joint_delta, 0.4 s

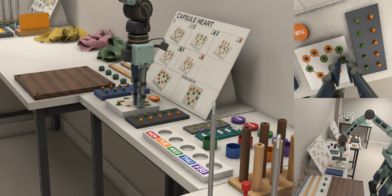R joints 23 55 17 92 -24 36 11, 557 -104 45, 0 -1 -100, -8 -100 1, 16. Torso joints 437. Base. Camera -197 -1340 535, 51 80 -32, 84 -54 0

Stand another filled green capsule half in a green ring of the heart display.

R503481520505490520517500 B500500500
